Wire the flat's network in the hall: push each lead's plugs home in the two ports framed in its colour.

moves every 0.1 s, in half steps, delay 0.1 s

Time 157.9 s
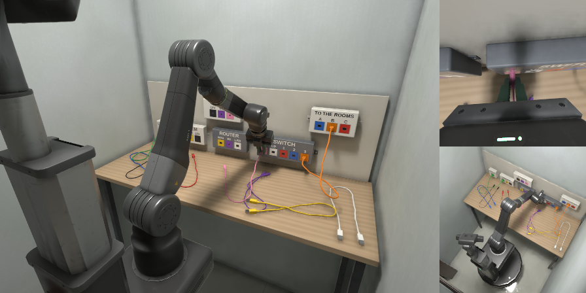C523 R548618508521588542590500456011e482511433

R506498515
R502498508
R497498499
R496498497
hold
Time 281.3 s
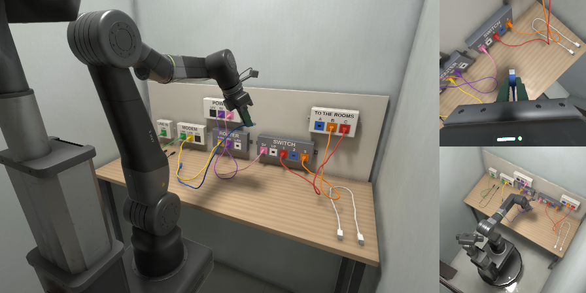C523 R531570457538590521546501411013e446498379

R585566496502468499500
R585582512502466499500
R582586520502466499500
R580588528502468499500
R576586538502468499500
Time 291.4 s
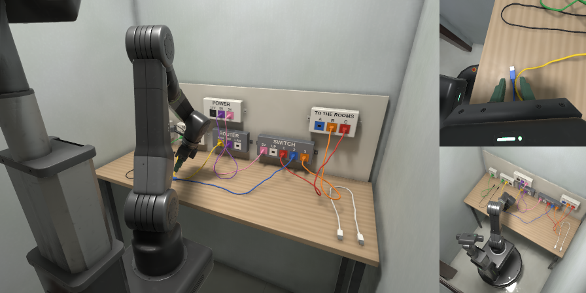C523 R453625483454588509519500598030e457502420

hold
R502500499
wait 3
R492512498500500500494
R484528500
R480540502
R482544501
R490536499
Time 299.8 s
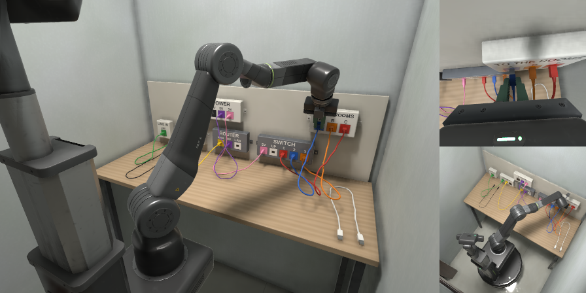C523 R597580481521588543589501455013e500513420

R503498510
R503498510
R503498510
hold
hold
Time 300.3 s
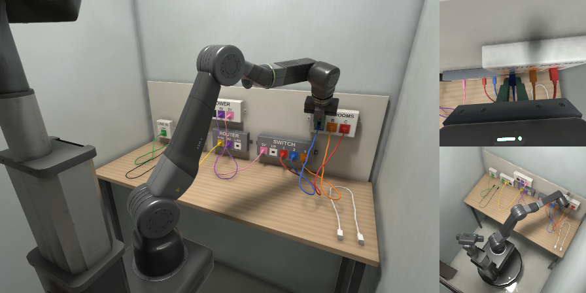C523 R598580482520588542589502455013e502515421

hold
R506498515
R508496523
R506496519
hold
R506498515
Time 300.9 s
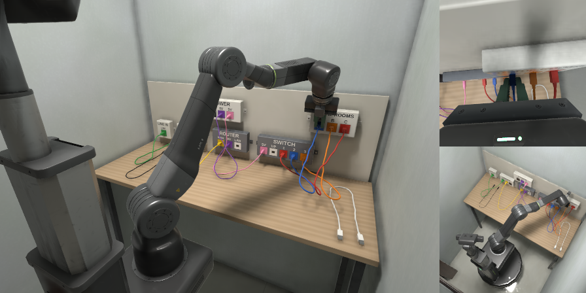C523 R599579483519589541589502455013e503516422

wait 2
R508496518
R507496521
hold
R508496518
R503496510
R497496499
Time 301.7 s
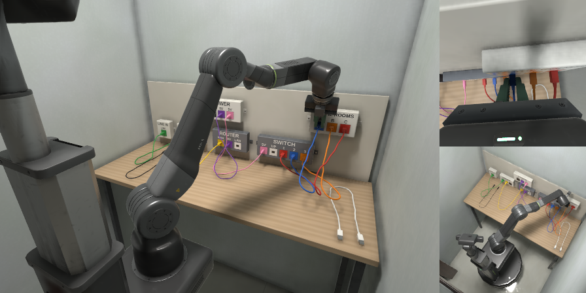C523 R599579483519589541589502455013e503516422

R496496497
hold
hold
R496496500502500499511
hold
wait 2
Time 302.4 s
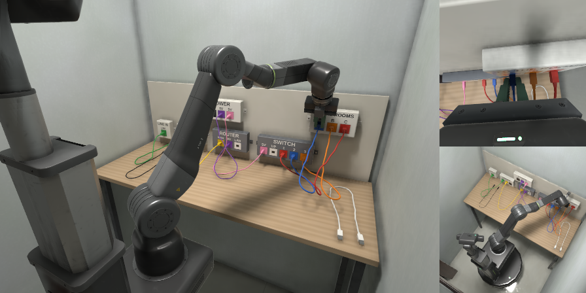C523 R598579483521588543589501455021e501514421

hold
hold
hold
hold
R494486490
R488472479500500500506
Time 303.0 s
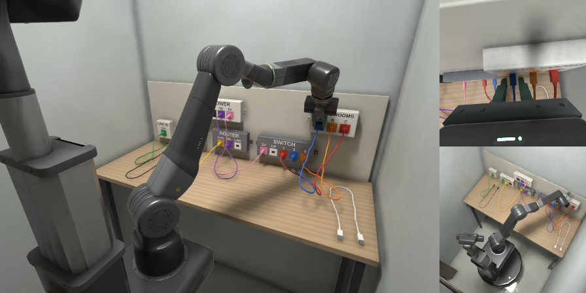C523 R598578482521588543589501455024e501514420

R482462464500508500500
R479460454500520500500
R483474450499536498500
R488494450500550500500
R489506451500558500500
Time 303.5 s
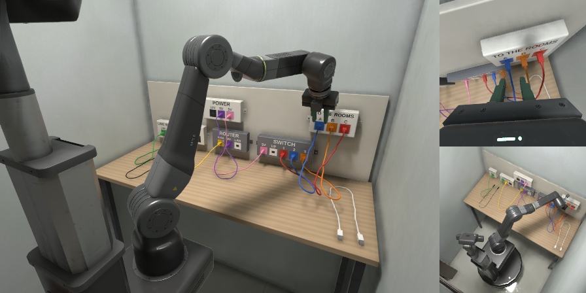C523 R594572470531588537574501433030e491507414

R489512449498560501500
R490514450498560501500
R491518452500562500500
R491520452500562500500
R493522451498562501500
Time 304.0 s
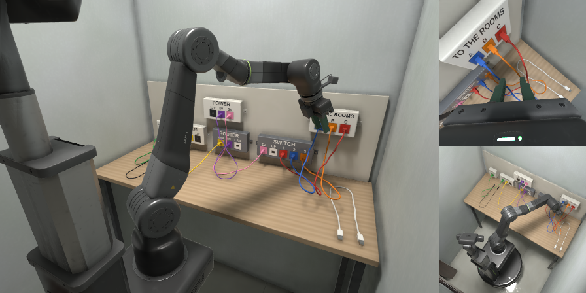C523 R592576457545588513525501403030e484505411

R495522450498562501500
R495524450500562500500
R496526452500562500500
R496530452500562500500
R498532451500562500500
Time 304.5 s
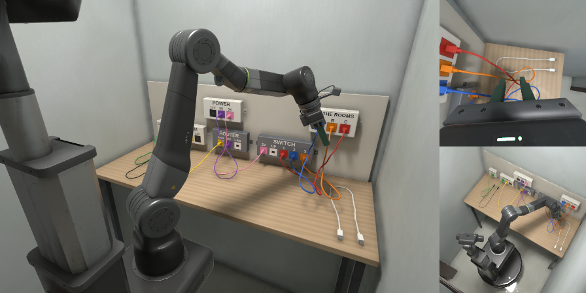C523 R591584443544589485466501406030e487506414

R499532450501562502500
R499534450501562502500
R498534448500562500500
R500536447500562500500
R501538449500562500500
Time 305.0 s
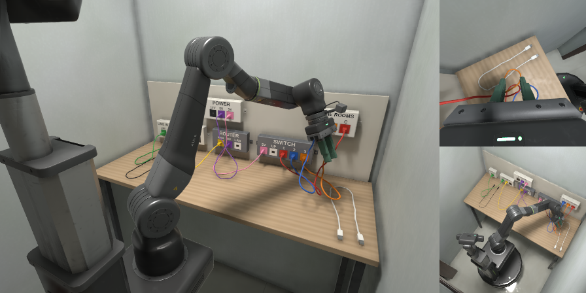C523 R592594429527589464419501442030e496511417

R501540449500560500500
R500542447500560500500
R501544444500562500500
R502546446502562499500
R501548444502560499500
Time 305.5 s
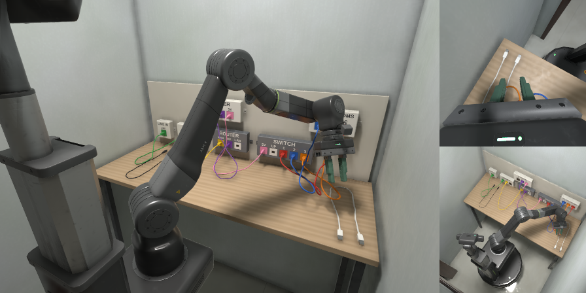C523 R593607414502589455400501498030e510519417

R499552445501558502500
R498558451500550500500
R496560456500536500500
R494548469500520500500
R496534484
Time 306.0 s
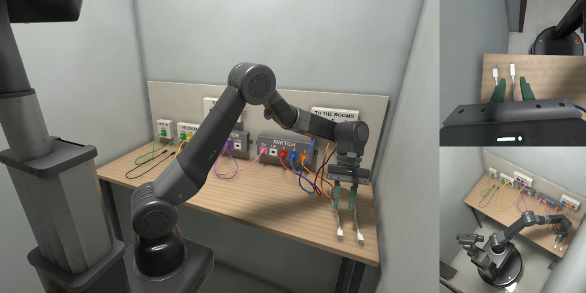C523 R593622402483590459407500537030e522526414

R494516494
R496504497
hold
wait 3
R494508494500500500497
R493520488498502501497
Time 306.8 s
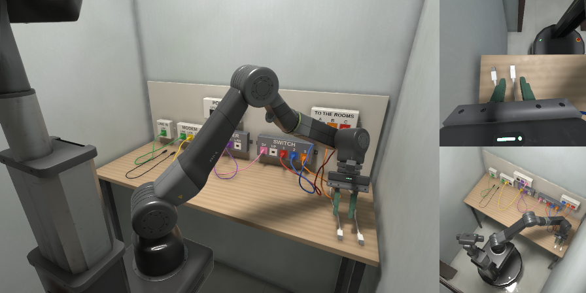C523 R592625401484590459407500537030e523527414

R490530483497502502500
R490536483
R493536488498500501500
R496530493
R498522497
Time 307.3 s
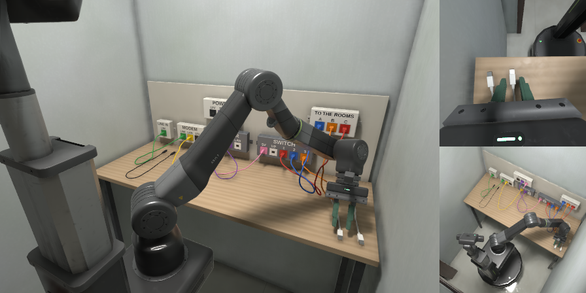C523 R591634397482588457408499538027e527531414

R496514497
hold
hold
R498498501500500500473
hold
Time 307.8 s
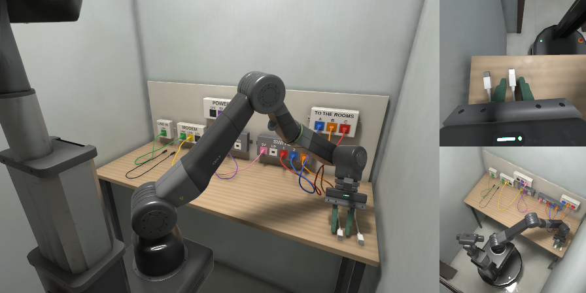C523 R591637397482588457408499538027e527531414

hold
hold
hold
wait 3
R499482503
R501460506
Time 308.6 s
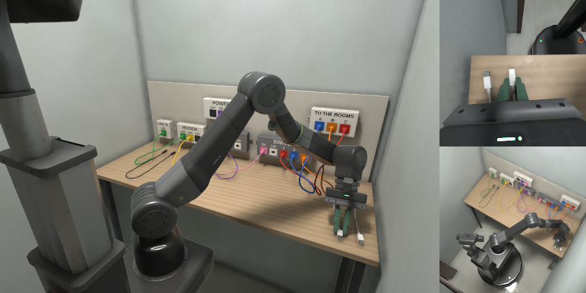C523 R591636398481588457408499538013e527531414

R505434513499496498500
R510414522499490498500
R518400536500480500500
R524396546500470500500
R527394552500464500500
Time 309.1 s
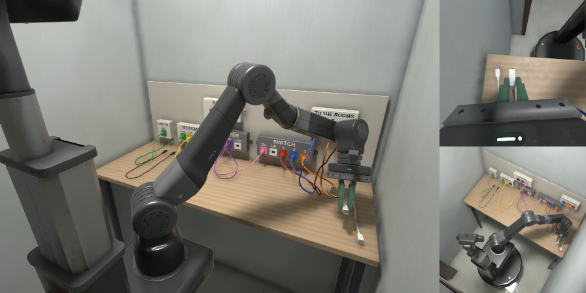C523 R595612406489588454403500524013e519524416

R529392552500460500500
R527390549500458500500
R522388543500460500500
R515384535500460500500
R511380528500460500500
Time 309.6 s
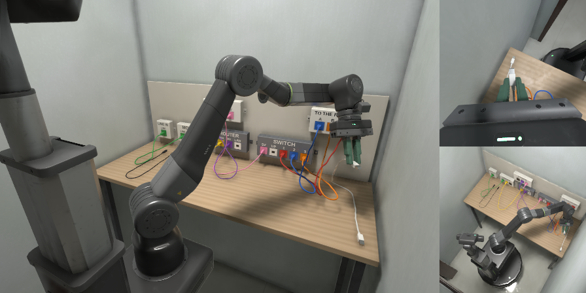C523 R603581419507588453401500485013e511520419

R508380526500460500500
R503382521499458498500
R485394513499458498500
R461410504500460500500
R430432489500462500500
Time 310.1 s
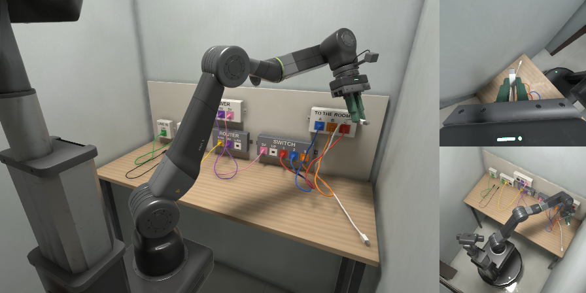C523 R600551424525588460415500448013e500512416

R403452479500462500500
R391464477500462500500
R389476482500464500500
R396502503501462502500
R403526527501460502500
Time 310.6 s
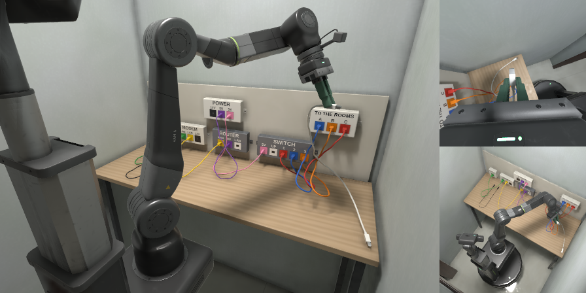C523 R572544420538588471440500420013e467499399

R407546547500462500500
R411558557500462500500
R412562559501460502500
R412564561501458502500
R412564561501458502500
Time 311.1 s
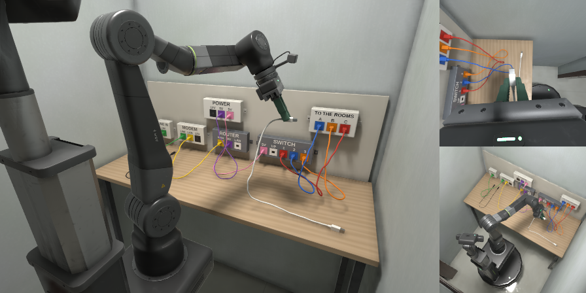C523 R547560435547587487475499403013e449498385

R416564563503458501500
R429570570501456502500
R444578575501452502500
R461586582501448502500
R472590585501446502500
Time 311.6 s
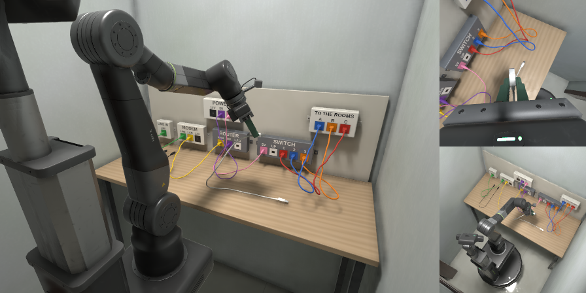C523 R529580454548587509519500402013e449498382

R481586584501446502500
R488576585502444499500
R498558582502442499500
R507542578501440502500
R515530576501440502500
